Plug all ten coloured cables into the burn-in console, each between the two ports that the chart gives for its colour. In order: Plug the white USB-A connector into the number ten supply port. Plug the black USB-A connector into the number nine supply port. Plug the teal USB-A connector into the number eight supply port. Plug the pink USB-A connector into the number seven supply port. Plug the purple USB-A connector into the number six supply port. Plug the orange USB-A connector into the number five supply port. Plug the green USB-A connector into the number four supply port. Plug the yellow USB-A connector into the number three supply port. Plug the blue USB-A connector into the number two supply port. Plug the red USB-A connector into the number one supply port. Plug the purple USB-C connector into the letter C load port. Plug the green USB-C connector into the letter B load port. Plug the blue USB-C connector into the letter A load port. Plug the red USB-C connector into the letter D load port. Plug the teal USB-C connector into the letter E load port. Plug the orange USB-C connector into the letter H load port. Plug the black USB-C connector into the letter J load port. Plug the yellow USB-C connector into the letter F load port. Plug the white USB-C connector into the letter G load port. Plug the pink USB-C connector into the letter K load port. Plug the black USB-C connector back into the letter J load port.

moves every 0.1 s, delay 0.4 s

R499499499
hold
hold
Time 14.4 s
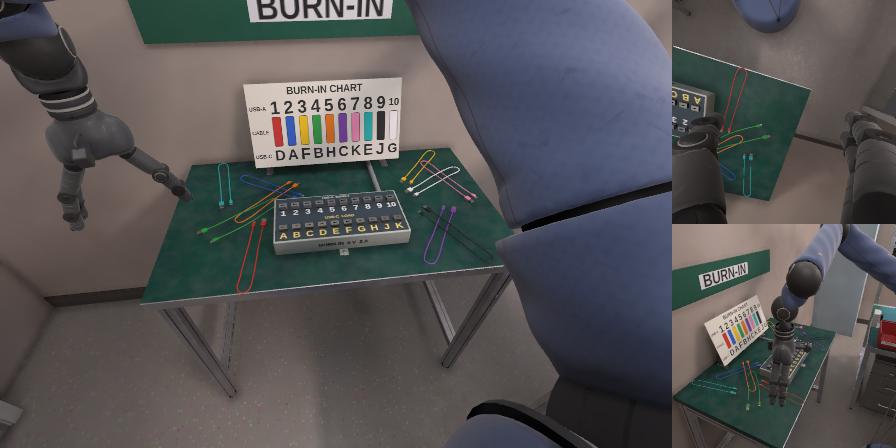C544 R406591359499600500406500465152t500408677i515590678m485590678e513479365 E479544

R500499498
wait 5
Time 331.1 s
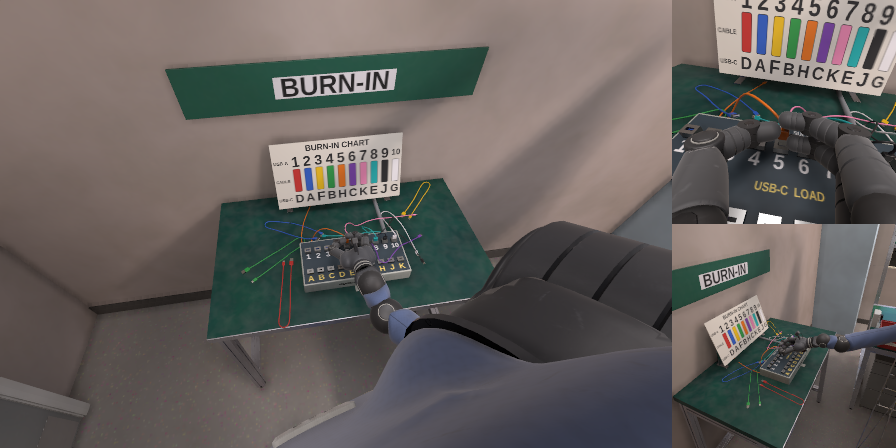C550 R510712411477539589596496526002t500485660i515503660m485514661e609675256 E465550

hold
R500500500
R500500500
R500501500m500494498
Rt500508495i500497498m500493497
R500499499t500509495i500496498m500492497
Ri500495497
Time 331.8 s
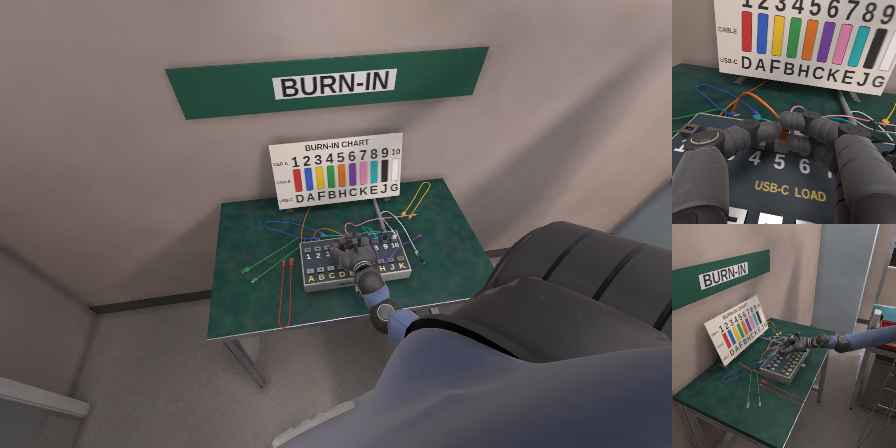C550 R510713411477539589596496526002t500484660i515503660m485514661e608675256 E465550

hold
hold
hold
hold
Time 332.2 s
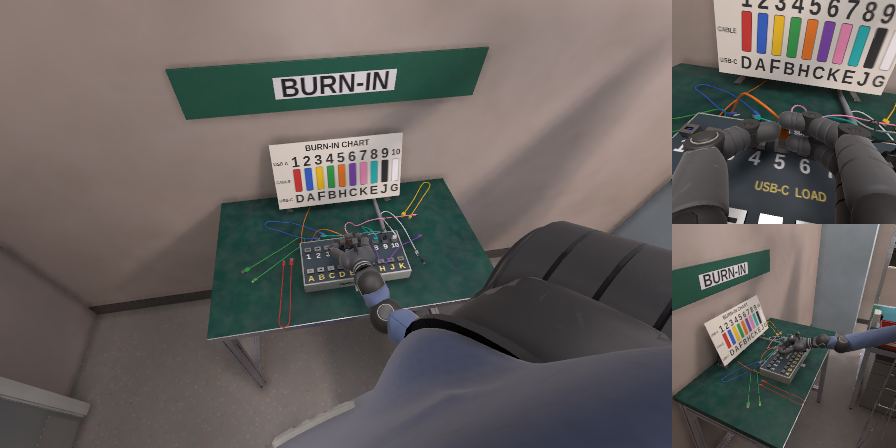C550 R510713411477539589596496526002t500484660i515503660m485514661e608675256 E465550

Rt500510494
Rt500511493i500495496m500491495
R500499500500498501500
R499499500501497502500i500495497
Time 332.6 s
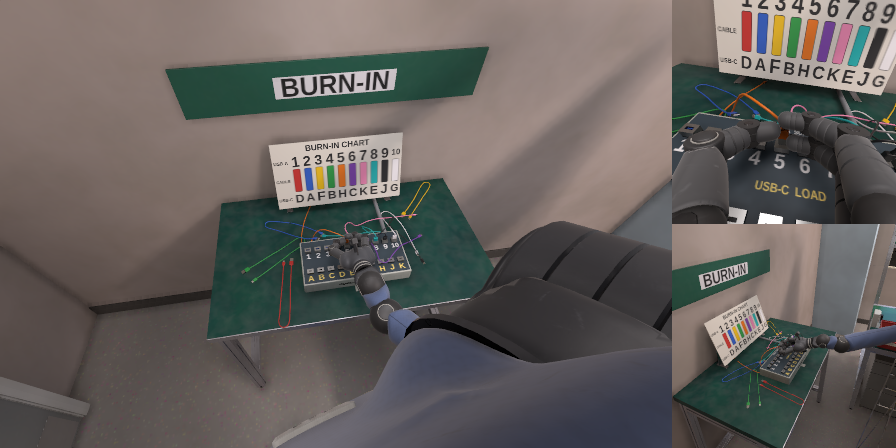C550 R510713411477539589596496526001t500484660i515502659m485514661e608675256 E465550

R500499500502496502500
R500499500502496502500
R500499500502498503500
R500500500502499504500
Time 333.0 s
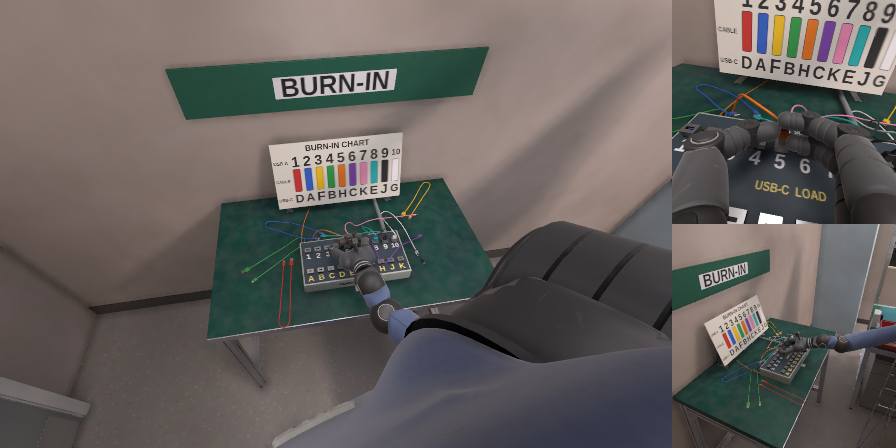C550 R510713411476539589596497528001t500484660i515502659m485514661e610674256 E465550

R500500499502501505500
R500500499501503505500
R500499499501501504500
R500499499502499503500
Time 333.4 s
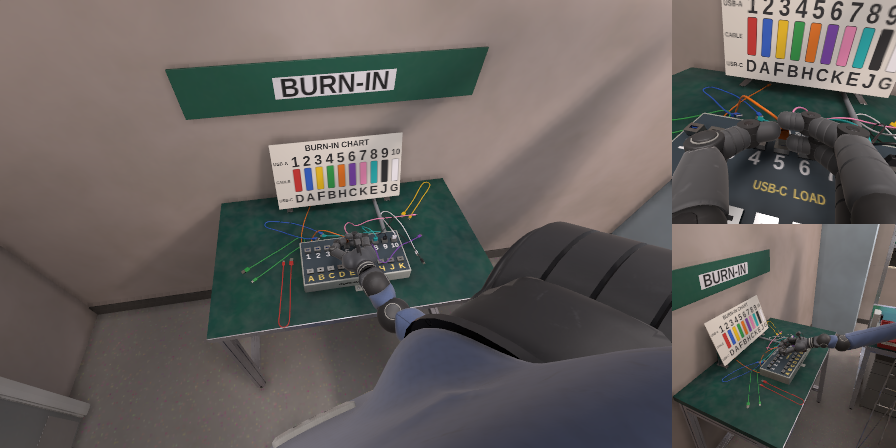C550 R510713411471536589595500531001t500484660i515502659m485514661e613672256 E465550

R500500499502500502500t500509495i500496498m500491497
R500500499501501501500i500497498m500492497
R499499499500501500500t500510494i500496497m500491496
Rt500511493i500495496m500490495
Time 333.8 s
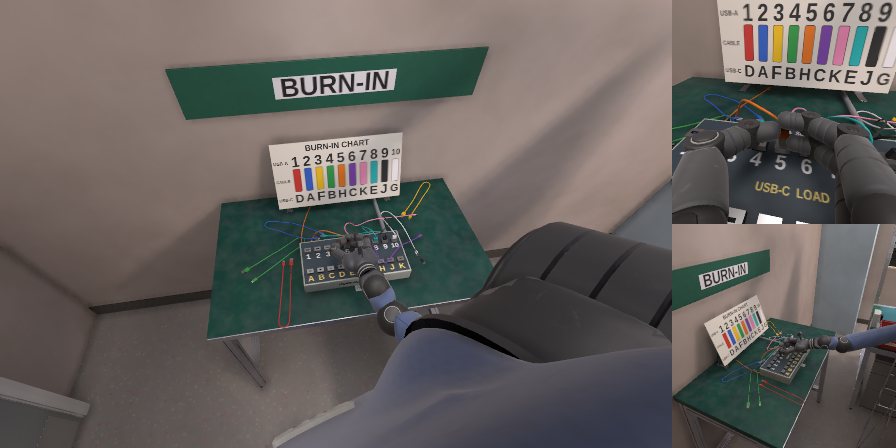C550 R511713411471533590596505529001t500484660i515502659m485514661e612673254 E465550

Rt500510494i500496497m500491496
Rt500509494
Rt500507496i500498499m500493497
R499499499499498500500
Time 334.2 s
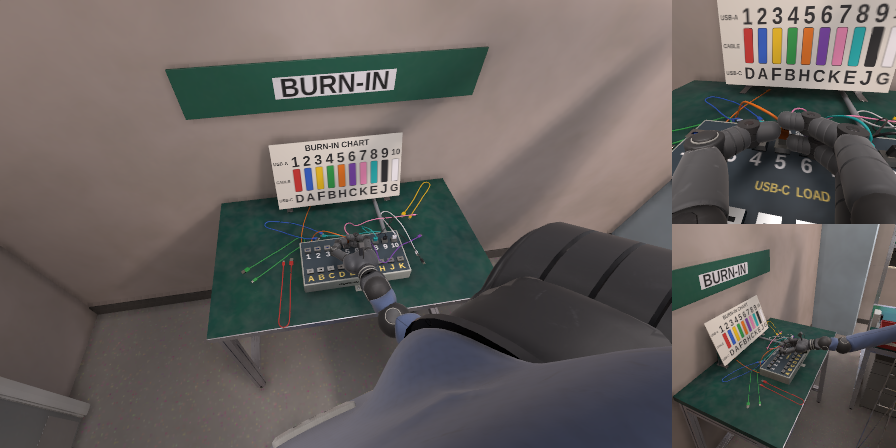C550 R511713411471532590596506528001t500485660i515502659m485514661e611673253 E465550

R499499499498498500500i500498499m500494497
R499500499497500500500
R499500499496502500500
R499499499495502499500i500497498m500493497
R499499499496501499500t500508495m500492497
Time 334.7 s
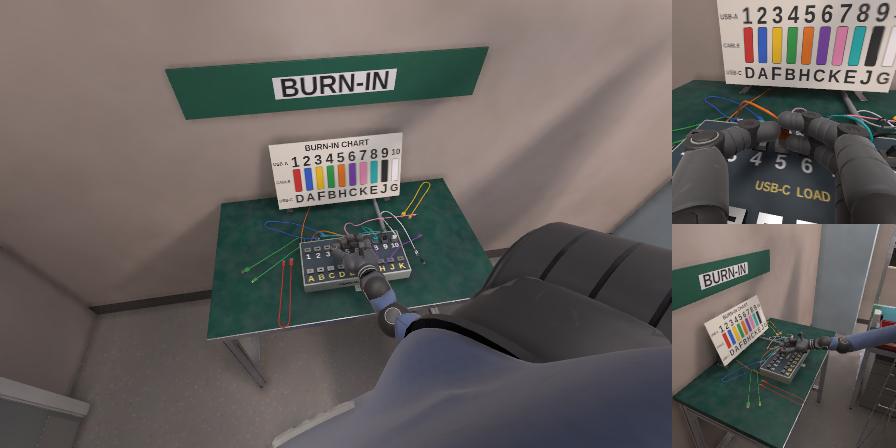C550 R511713411470533590595506530001t500485660i515502660m485514661e613673254 E465550

R499500500497503500500
R499500499497505500500m500492496
R499501499497505500500t500509495i500496498m500491496
R499501499498503500500t500510494i500495497m500490495
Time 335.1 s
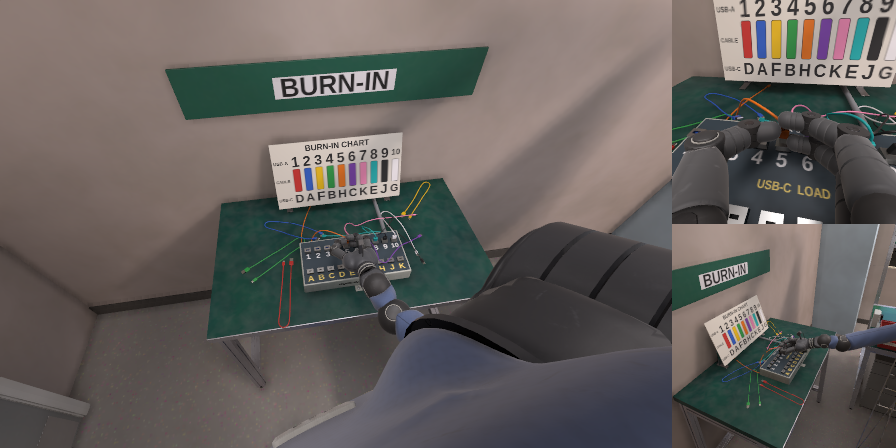C550 R511713411472538588596507527001t500485660i515502659m485514661e611673255 E465550

R499501499
R500499499501499500500t500511493m500489494
hold
hold
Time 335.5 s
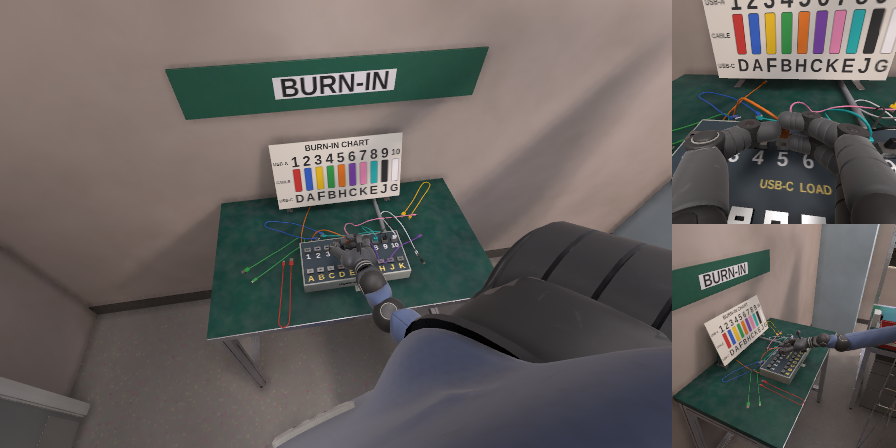C550 R511714411477542588597508521001t500485660i515502659m485515662e607676254 E465550

R499499499
hold
hold
hold
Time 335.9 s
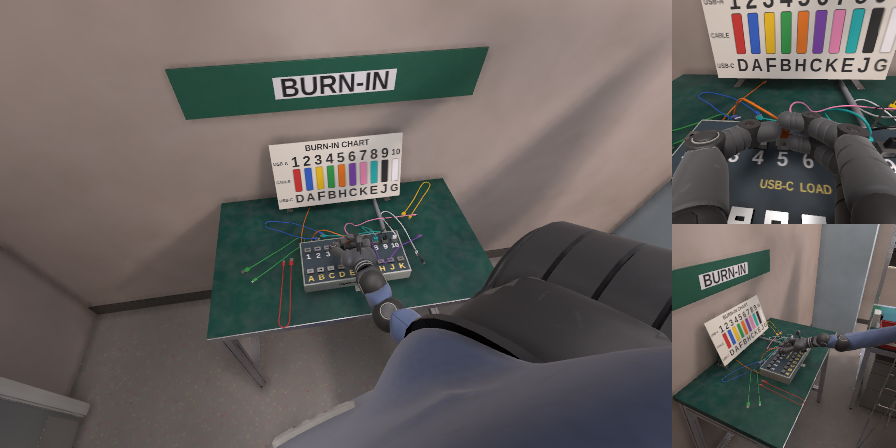C550 R511713411477541588597508522001t500485660i515502659m485515662e607675253 E465550

R500500499500498500500
R500501499499498500500
R500501499499501500500
R499502499
R499502499500500500500
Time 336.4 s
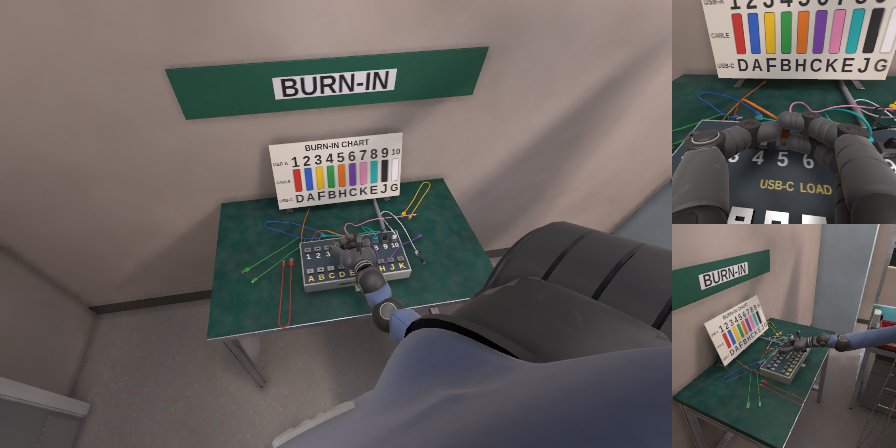C550 R511713411476541588597508522001t500485660i515502659m485515662e608675254 E465550

hold
R500503499
R499503499500502500500
R499503499500501499500
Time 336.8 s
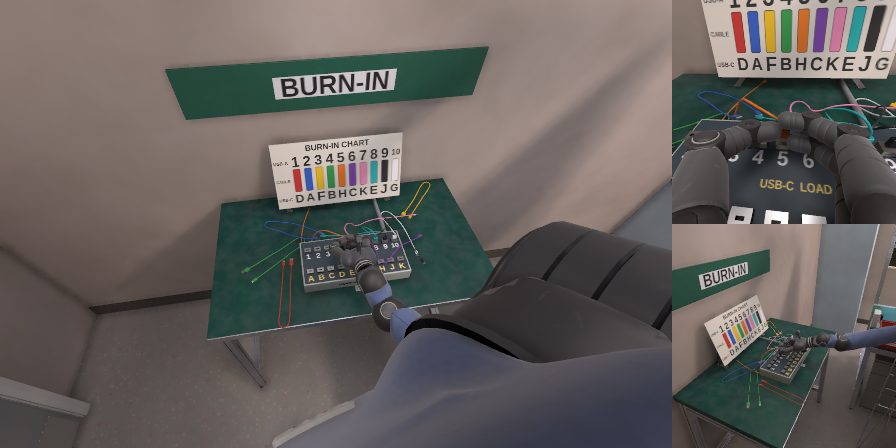C550 R511714411476542588597508522001t500485660i515502659m485515662e608675254 E465550

R499503499
R499503499500499500500
hold
hold
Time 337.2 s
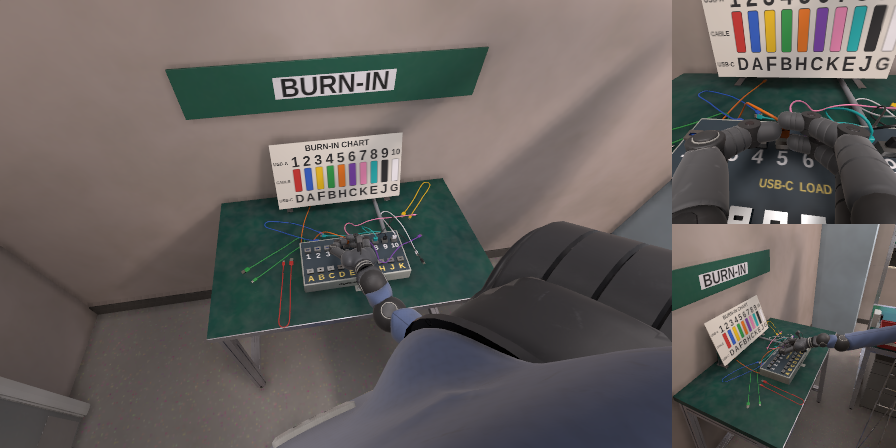C550 R511714411477542588597508521001t500486660i515502659m485515662e607676254 E465550

hold
hold
hold
hold
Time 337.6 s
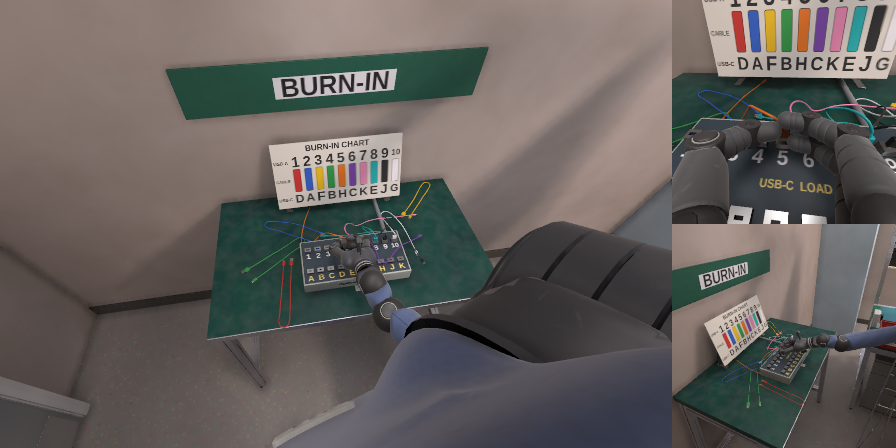C550 R511714411476542588597508523001t500486660i515502659m485515662e607675254 E465550

hold
R499503499499499500500
R499504499499497500500
R499504499500498500500
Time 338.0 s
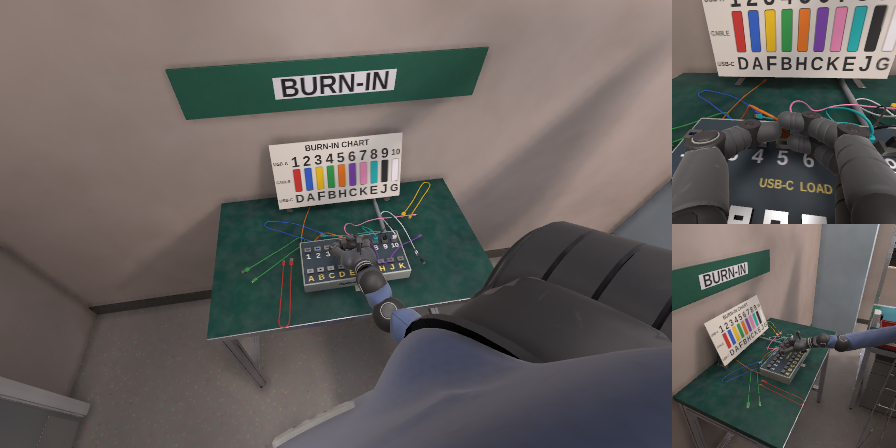C550 R511714411476542588597508523001t500486660i515502659m485515662e607675254 E465550

R498504499500502500500
R498505499500501500500
R498505499499498500500
R499505499
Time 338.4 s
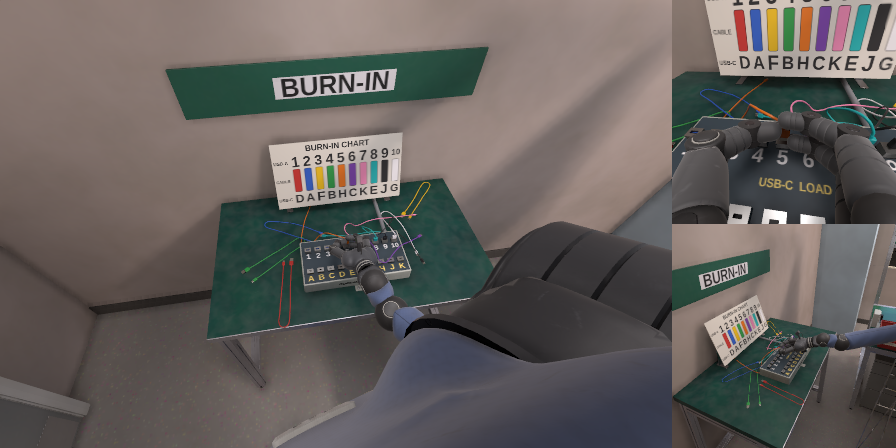C550 R511715411474542587597508525001t500486660i515502659m485515662e609674255 E465550

R499505499500500500500
R499506499500501500500
hold
hold
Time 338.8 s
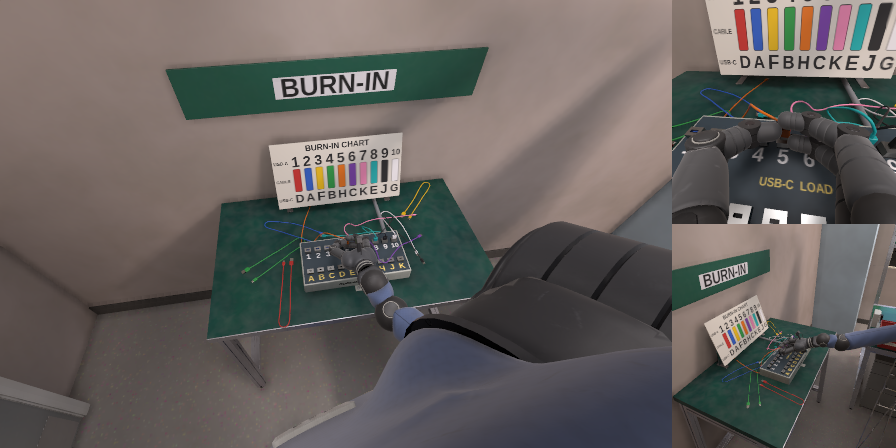C550 R511715411474543587596508525001t500486660i515502659m485516662e610674255 E465550

hold
R499505500500498500500
hold
R498505499499500500500
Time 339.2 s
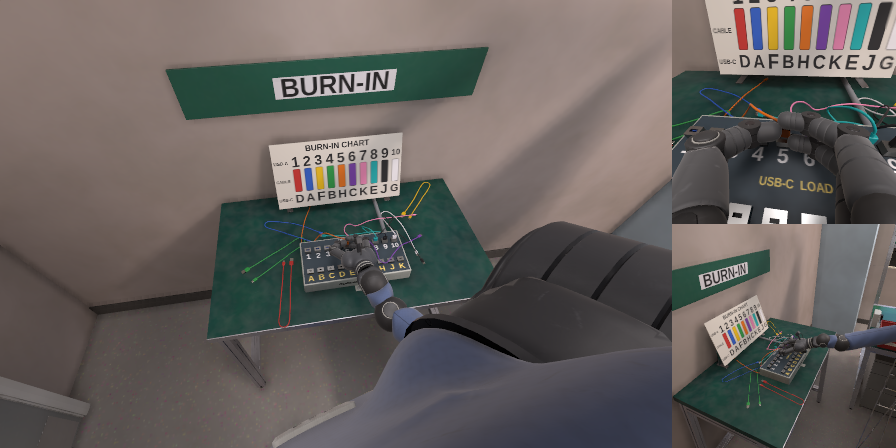C550 R511715411475542587597508524001t500486660i515502659m485516662e609675255 E465550

R498506499499502500500
hold
R498507499500499501500
hold
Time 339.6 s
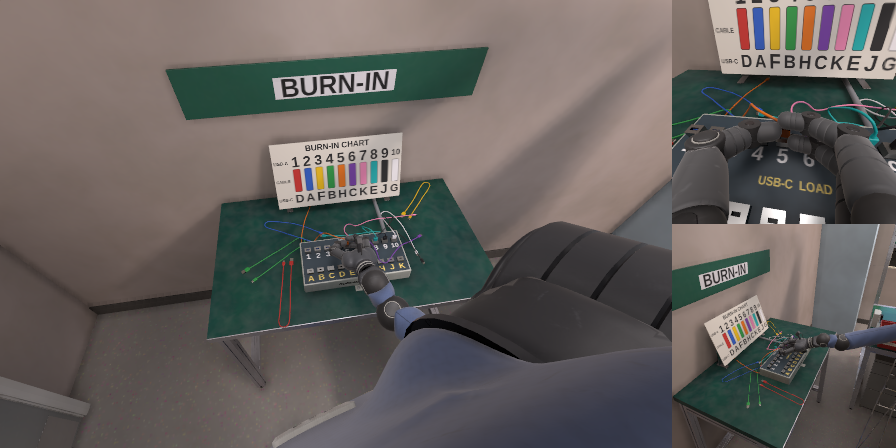C550 R510715411474542587596508526001t500486660i515502659m485515662e609674255 E465550

hold
R499500500500501500500
hold
hold
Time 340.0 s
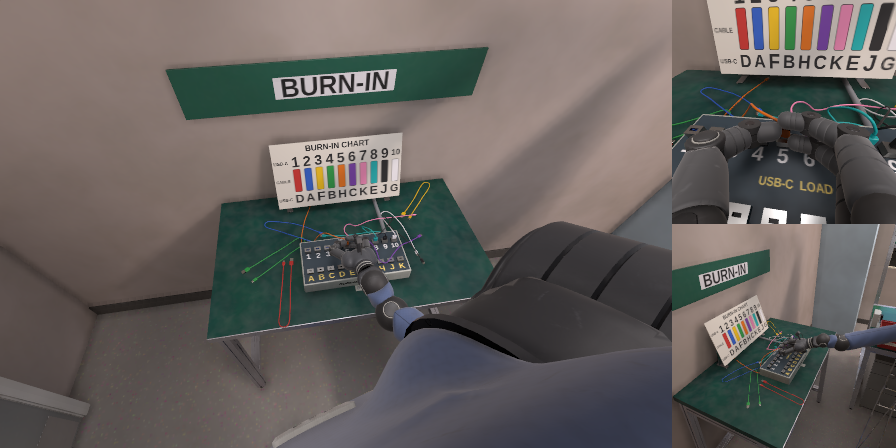C550 R511715411473542587596508526001t500486660i515502659m485516662e610674255 E465550

hold
hold
hold
R499499499499501501500t500512493i500493496m500487494
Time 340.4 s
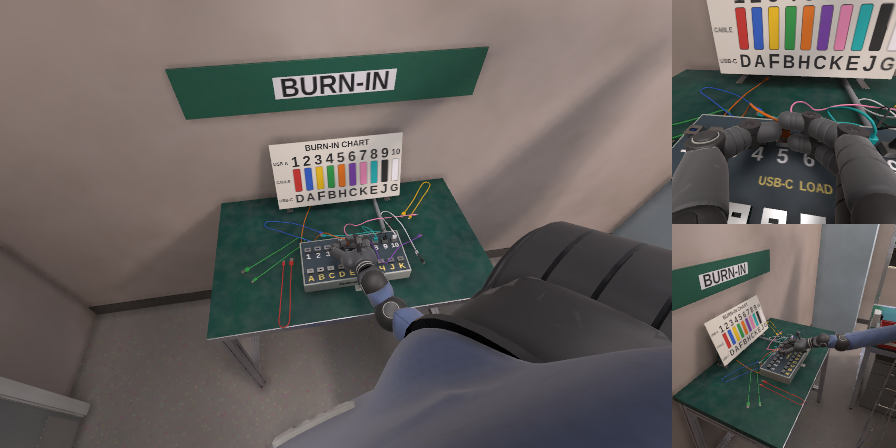C550 R511715411474542587597507525001t500486660i515502659m485515662e609674254 E465550

Rt500514492i500492495m500485493
Rt500509493i500498497m500489494
Rt500501498i500508500m500497497
Rt500494500i500516501m500502498
Rt500494500i500516501m500503498
R499499499t500494500i500515502m500503499
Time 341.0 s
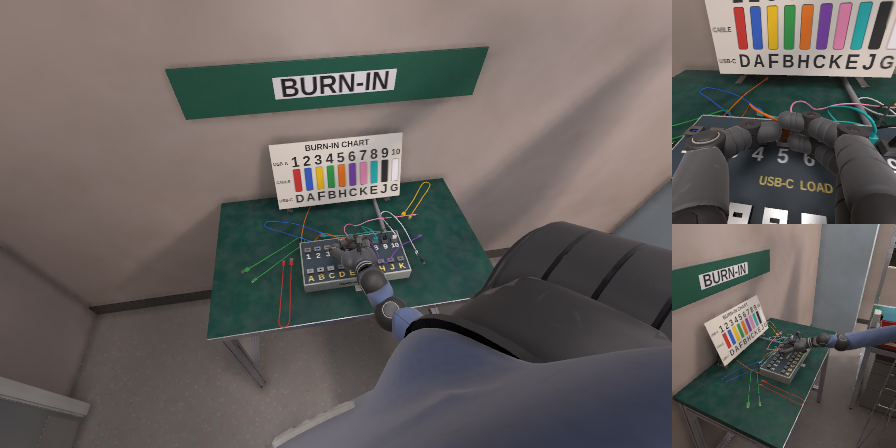C550 R511715410475543587597508524000t500486660i515502659m485516662e608675254 E465550

Rt500498499i500511501
Ri500508501
R500498499i500505501
R501495499
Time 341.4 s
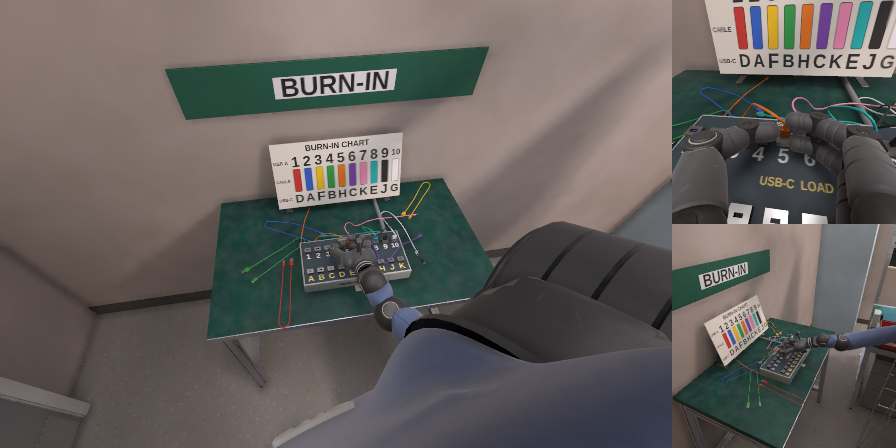C550 R510715410475543587597508524013t500481659i515515659m485517660e608675254 E465550

R501490498501501499500i500502502
R500486497505504496500i500500502
R498485497510507492500i500498501
R495489499511508491500i500495499
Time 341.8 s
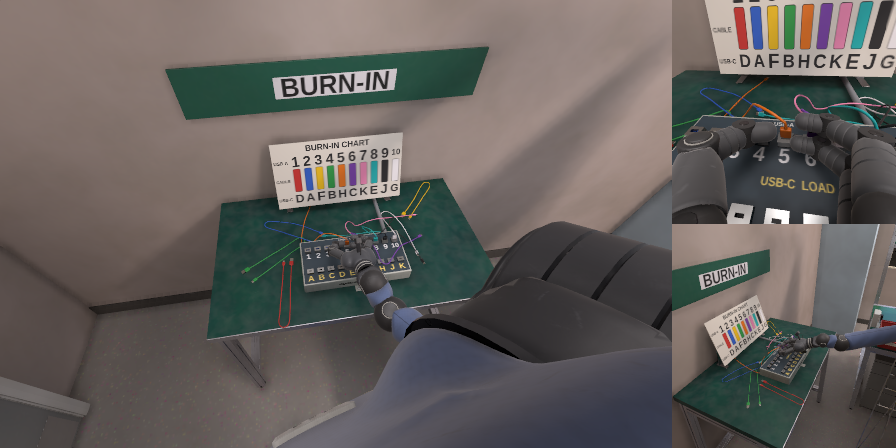C550 R510715410475543587597508524018t500480658i515522659m485519660e608675254 E465550

R492495502509507492500
R493500504505505495500
R494500504e488505505
R496500502
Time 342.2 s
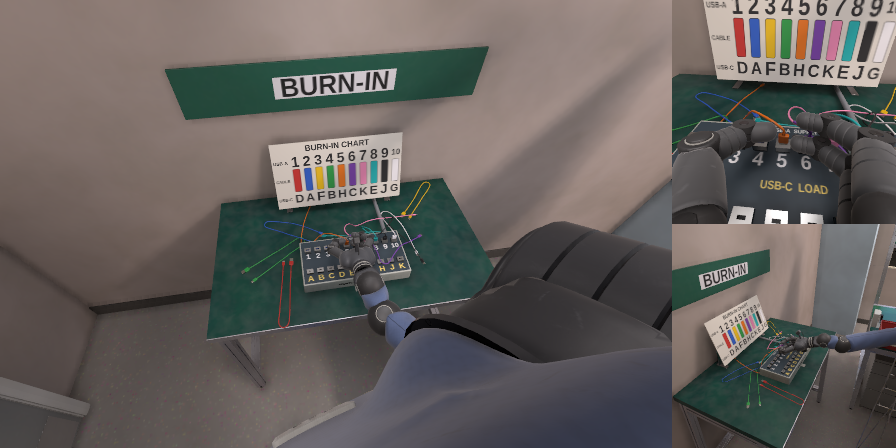C550 R510710410483536592598499518018t500480658i515522661m485519660e598679249 E465550

hold
hold
hold
R499499499
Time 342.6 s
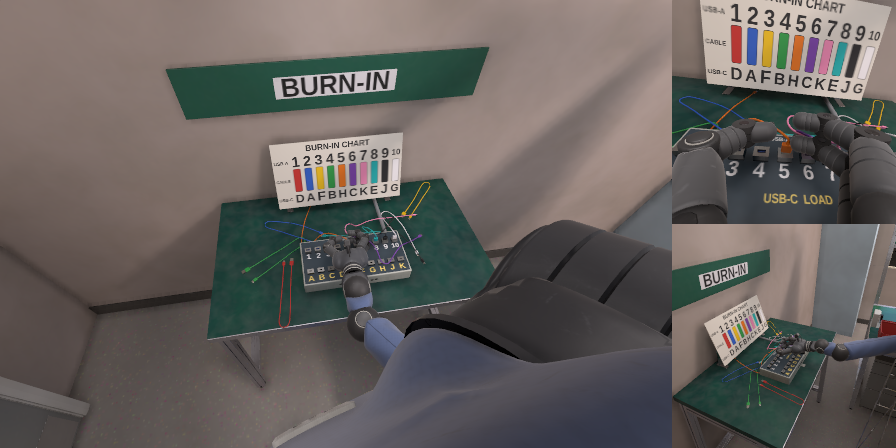C550 R508710412490532594599492513017t500480658i515519660m485519660e592682250 E465550

R498500499501499500500
R498501498
R499502498m500499500
R499502498
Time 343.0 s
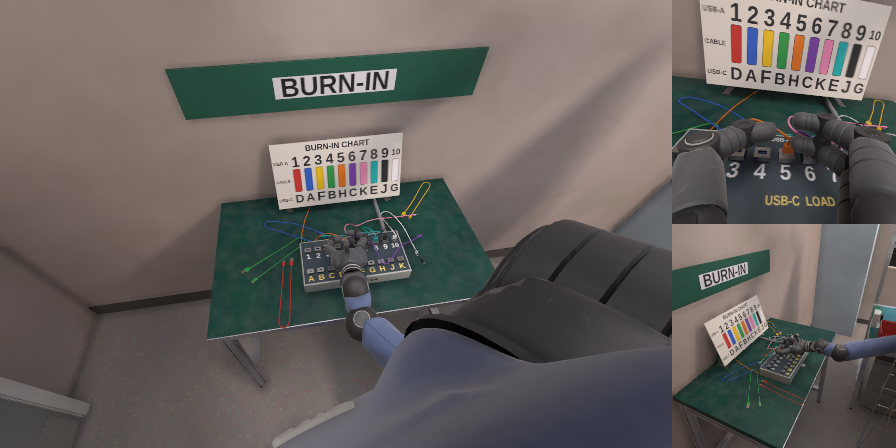C550 R508710412490532594599492513017t500480658i515519660m485519660e591682250 E465550

R499502498
R499503498
R499503498m500498500
R498503498
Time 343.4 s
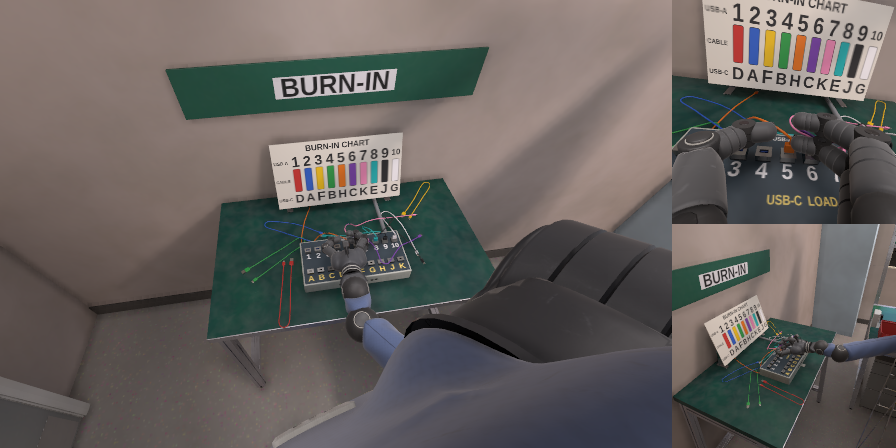C550 R508711412489531595599492514017t500480658i515519660m485519660e592682250 E465550

R498504499
hold
R499504499
R499503499m500496499
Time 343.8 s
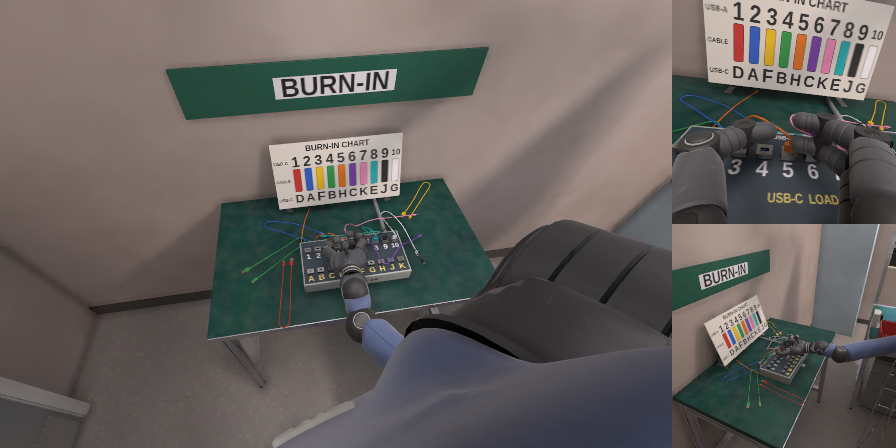C550 R507711412490531595599492514017t500480658i515519660m485520660e591682250 E465550

R500501499
R500499500
R501496500
R502495500
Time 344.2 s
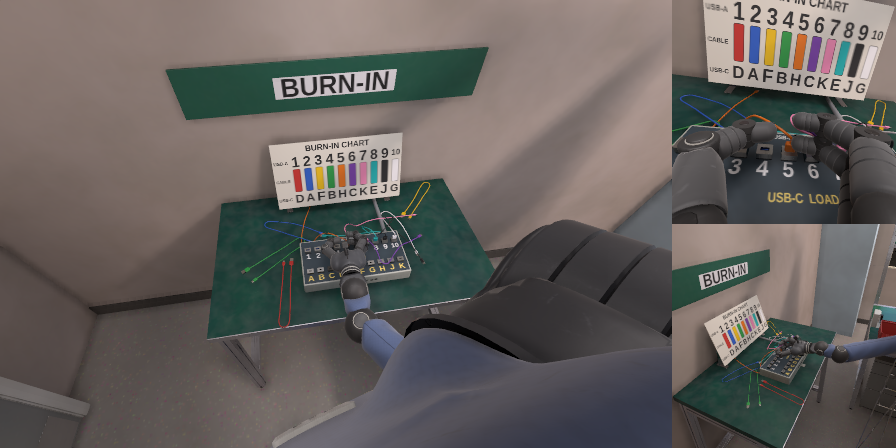C550 R507711412490531595599492514017t500480658i515519660m485520660e591682250 E465550

R502493499
hold
R501497499m500501500
hold
